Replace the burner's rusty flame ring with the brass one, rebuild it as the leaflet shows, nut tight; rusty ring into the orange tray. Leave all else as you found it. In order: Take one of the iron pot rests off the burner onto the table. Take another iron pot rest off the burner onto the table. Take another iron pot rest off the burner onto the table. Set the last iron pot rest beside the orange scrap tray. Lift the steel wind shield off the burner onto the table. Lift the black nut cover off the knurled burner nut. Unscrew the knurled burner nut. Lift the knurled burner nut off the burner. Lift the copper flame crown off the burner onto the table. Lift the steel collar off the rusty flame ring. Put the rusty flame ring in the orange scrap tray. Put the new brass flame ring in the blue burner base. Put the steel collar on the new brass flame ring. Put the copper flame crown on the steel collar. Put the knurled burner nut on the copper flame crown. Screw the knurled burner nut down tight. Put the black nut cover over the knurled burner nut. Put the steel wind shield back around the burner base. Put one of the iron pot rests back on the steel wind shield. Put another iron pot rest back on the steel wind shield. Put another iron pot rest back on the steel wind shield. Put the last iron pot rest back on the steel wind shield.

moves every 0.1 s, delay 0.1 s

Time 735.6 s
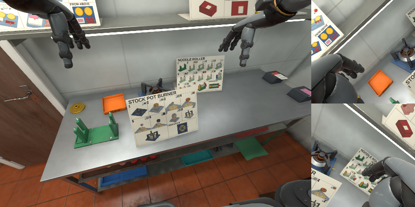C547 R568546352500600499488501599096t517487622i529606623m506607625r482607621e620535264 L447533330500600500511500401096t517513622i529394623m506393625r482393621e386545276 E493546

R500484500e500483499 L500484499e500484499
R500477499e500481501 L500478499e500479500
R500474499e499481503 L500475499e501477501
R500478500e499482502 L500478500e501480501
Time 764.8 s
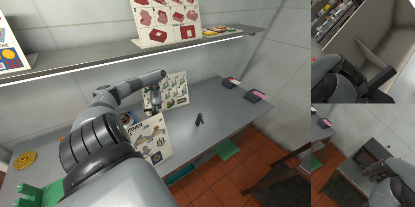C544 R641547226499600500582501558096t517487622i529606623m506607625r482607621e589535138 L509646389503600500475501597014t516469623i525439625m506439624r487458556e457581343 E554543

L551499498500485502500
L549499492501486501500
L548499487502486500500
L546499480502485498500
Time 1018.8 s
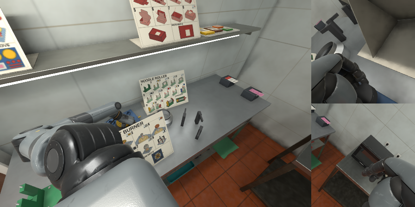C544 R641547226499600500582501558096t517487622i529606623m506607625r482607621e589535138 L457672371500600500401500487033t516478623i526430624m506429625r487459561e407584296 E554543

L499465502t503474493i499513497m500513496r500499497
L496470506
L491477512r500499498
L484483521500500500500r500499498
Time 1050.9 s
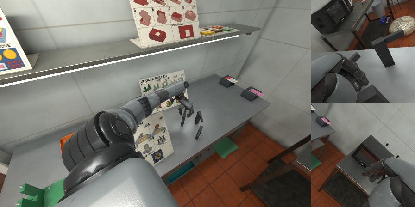C544 R641547226499600500582501558096t517487622i529606623m506607625r482607621e589535138 L555664392497599490404500529032t516478623i526430625m506430625r487459567e485592339 E554543

L500507499t500496500i499506500m500505500
Lt500496500i499506500m500505500
Lt500496500i499506500m500505500
Lt500496500i499506500m500505500
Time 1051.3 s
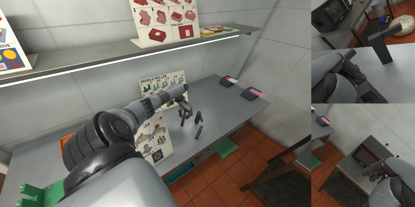C544 R641547226499600500582501558096t517487622i529606623m506607625r482607621e589535138 L555667392497599490404500529022t517474624i525436625m506436625r487459567e486592338 E554543

Lt500496500i499506500m500505500
Lt500499500i500502500m500501500
L499501500t502486496i499507497m500505497r500500498
Lt503473490i499513494m500511494r500500497
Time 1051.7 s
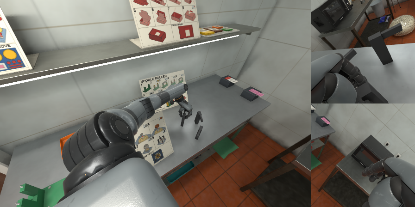C544 R641547226499600500582501558096t517487622i529606623m506607625r482607621e589535138 L555667392497599490404500529016t517472624i525440625m506439624r487459566e486592338 E554543

Lt505464485i499518492m500516492
Lt504466485r500500497
Li498519492m500517492r500500497
L500494500
L500485500r500500497
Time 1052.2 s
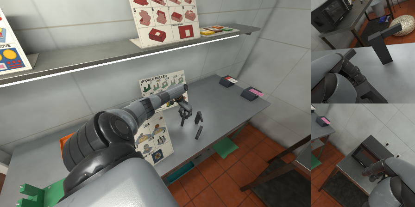C544 R641547226499600500582501558096t517487622i529606623m506607625r482607621e589535138 L555666392497599490404500529014t516470623i525440625m506439624r487459562e485592338 E554543

L501472501
L500462500
L497460499r500499497
L492465499
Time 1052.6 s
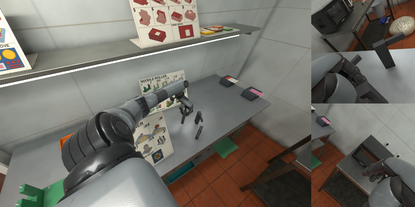C544 R641547226499600500582501558096t517487622i529606623m506607625r482607621e589535138 L554653392497600491404500529014t516470623i525440625m506439624r487459559e477590340 E554543

L484473498501500500500
L473480498502499500500
L461487497502498499500t505467485r500499499e454495497
L452493496502498499500e450493493
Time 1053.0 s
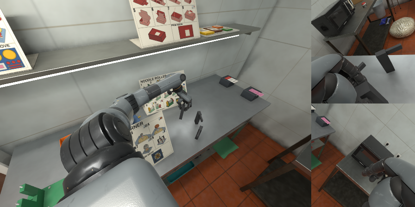C544 R641547226499600500582501558096t517487622i529606623m506607625r482607621e588535138 L545644392497600493404499528014t516470623i525440625m506439624r487458557e460588340 E554543

L447497495502498499500
L447498495502498499500
L448498495502498500500
L448498495502498500500
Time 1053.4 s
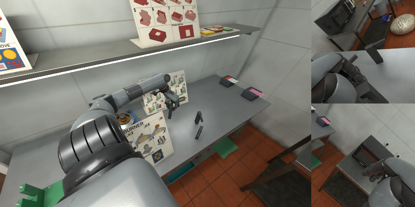C544 R641547226499600500582501558096t517487622i529606623m506607625r482607621e589535138 L520644390499600497403500524014t516470623i525440625m506439625r486457557e440585334 E554543

L449499494502498500500
L449499493502498500500
L449498490501498500500
L449498487499498500500e470490476
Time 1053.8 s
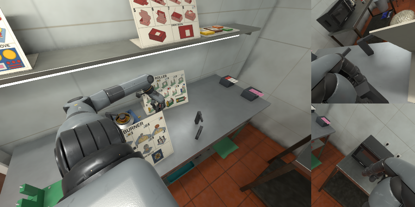C544 R641547226499600500582501558096t517487622i529606623m506607625r482607621e589535138 L497644387500600500402500520014t516470623i525440625m506439625r486457557e423581324 E554543

L450499485498498501500e473491475
L452499483497498501500e476493474
L452499481497498501500e478494473
L452499480497498501500e479494471
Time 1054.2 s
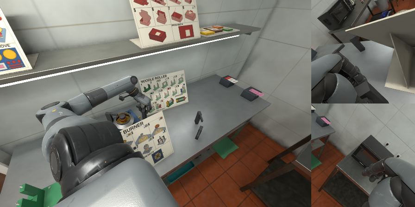C544 R641547226499600500582501558096t517487622i529606623m506607625r482607621e589535138 L475643380500600497401500517014t516470623i525440625m506439625r486457557e412578312 E554543

L451499479497497501500e481495471
L452499479497497500500e484495472
L452500479497498501500e487495474
L454502480497498501500
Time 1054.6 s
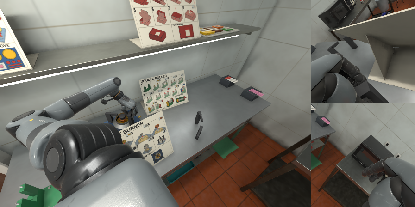C544 R641547226499600500582501558096t517487622i529606623m506607625r482607621e589535138 L453644371499600493401500513014t516470623i525440625m506439625r486457557e405576299 E554543

L461508484497498501500t506467486e496510479
L471518488e501516486
L483523492
L493522497499500500500
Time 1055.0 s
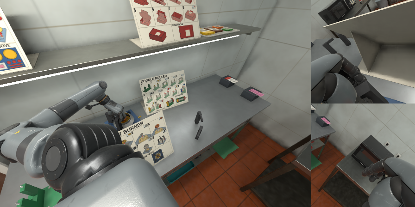C544 R641547226499600500582501558096t517487622i529606623m506607625r482607621e589535138 L441649366499600491401500511014t517470623i525440625m506440624r486457557e404580292 E554543

L499515499
hold
hold
hold
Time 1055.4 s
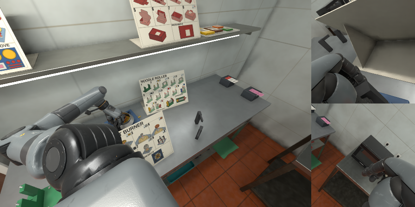C544 R641547226499600500582501558096t517487622i529606623m506607625r482607621e589535138 L440655365499599490401500511014t517470623i525440625m506440624r486457557e405582293 E554543

hold
hold
hold
L501499500
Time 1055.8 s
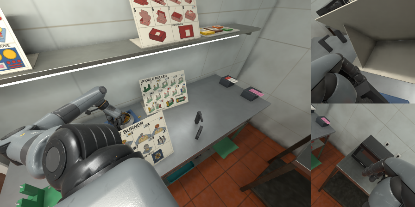C544 R641547226499600500582501558096t517487622i529606623m506607625r482607621e589535138 L440655365499600490401500511014t517470623i525440625m506440624r486457557e405582293 E554543

hold
hold
hold
L499501499501505501500
L499504499501509502500
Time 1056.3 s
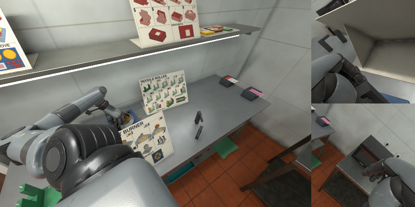C544 R641547226499600500582501558096t517487622i529606623m506607625r482607621e589535138 L440655365499600490401500512014t517470623i525440625m506440624r486457557e405582293 E554543

L500507499501506501500
L500510499
L500510499
L500510500
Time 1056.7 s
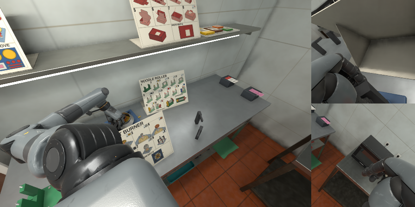C544 R641547226499600500582501558096t517487622i529606623m506607625r482607621e589535138 L439660365497600492402499520014t517470623i525440625m506440624r486457557e406584295 E554543

L499509500
L499508499
L500503500
hold
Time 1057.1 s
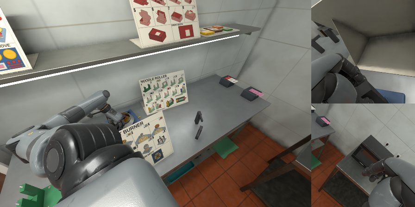C544 R641547226499600500582501558096t517487622i529606623m506607625r482607621e589535138 L439663365497600492402499519014t518470623i525440625m506440624r486457557e407585295 E554543

hold
hold
hold
L500499499t502474490i499515494m500512494
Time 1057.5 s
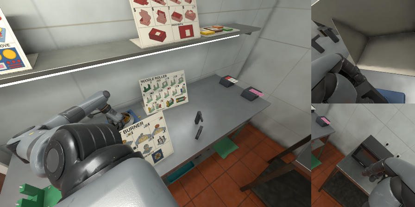C544 R641547226499600500582501558096t517487622i529606623m506607625r482607621e589535138 L439663365497600492402499519015t518471623i525439625m506440624r486457557e407585295 E554543

Lt500491497i500505498m500504498
L500498500t500501500i500499500m500499500
Lt500501500i500499500m500499500
Lt500501500i500498500m500498500
L500496499t500501500i500498500m500498500
L501488499t500504500i501493500m500494500r500501502
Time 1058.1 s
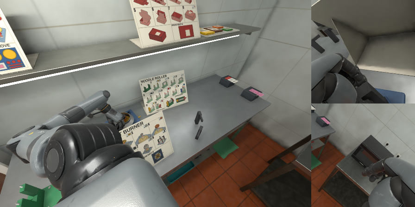C544 R641547226499600500582501558096t517487622i529606623m506607625r482607621e589535138 L439663365497600492402499520019t517473623i525437625m506438625r486457557e407585295 E554543

L501479500t500510500i501489500m500489500r500501505
L502471501t500516500i501486500m500485500r500503506
L506468502t500510500r500502506e494486501
L518476508500502500500t500504500r500501505e499490509
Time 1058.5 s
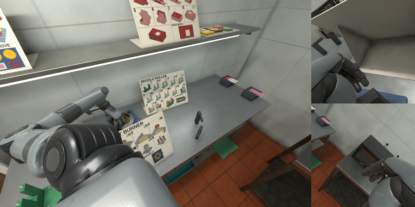C544 R641547226499600500582501558096t517487622i529606623m506607625r482607621e589535138 L441651366497600492402498520046t517486624i526424625m506424625r487460563e404580294 E554543

L530487515501503499500r500500504e506499519
L540495521501503499500e511504524
L546499524501503499500e515505529
L549501525502503499500t499499500
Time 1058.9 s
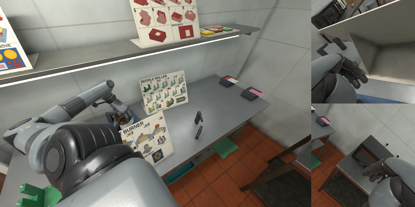C544 R641547226499600500582501558096t517487622i529606623m506607625r482607621e589535138 L457647374497600493403499524048t517486624i526422625m506422625r487460566e409581305 E554543

L548501524502503499500
L548500523502504499500
L548500524503504499500
L547501524503503499500
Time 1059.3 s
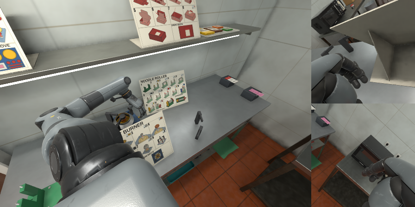C544 R641547226499600500582501558096t517487622i529606623m506607625r482607621e589535138 L479648385498600496405499530047t517485624i526422625m506422625r487460566e420584319 E554543

L548501523502503499500
L548501522502503499500
L547500518502503499500
L547500510503503499500
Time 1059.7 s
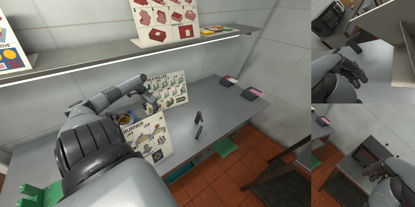C544 R641547226499600500582501558096t517487622i529606623m506607625r482607621e589535138 L497648393499600498406499534047t517485624i526422625m506422625r487460566e436587330 E554543

L547501502503503499500
L547501493502503499500
L547501486502503498500
L547501480503503498500
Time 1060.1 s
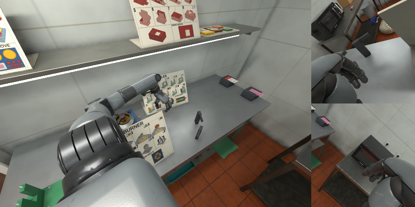C544 R641547226499600500582501558096t517487622i529606623m506607625r482607621e589535138 L519648392500600501408499539047t517485624i526422625m506422625r487460566e446591334 E554543

L548501476502504499500e514506502
L547500475502504499500
L548501475502503498500
L547501474502503498500
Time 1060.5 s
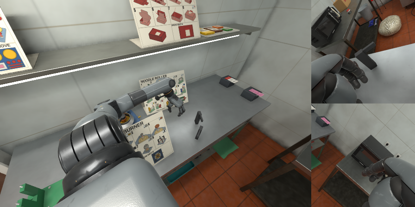C544 R641547226499600500582501558096t517487622i529606623m506607625r482607621e589535138 L540648382501600504410499544047t517485624i526422625m506422625r487460566e454594335 E554543

L547501475502503499500
L547501475502504499500
L547501475502504499500
L545502476502503499500
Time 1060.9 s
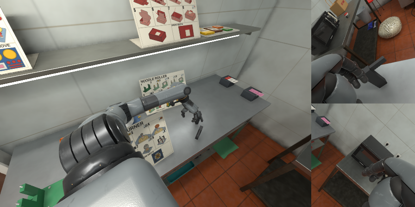C544 R641547226499600500582501558096t517487622i529606623m506607625r482607621e589535138 L561649371503600507413499549047t517485624i526422625m506422625r487460566e466598335 E554543

L540503479502503498500
L526508486
L511512494
L503509498
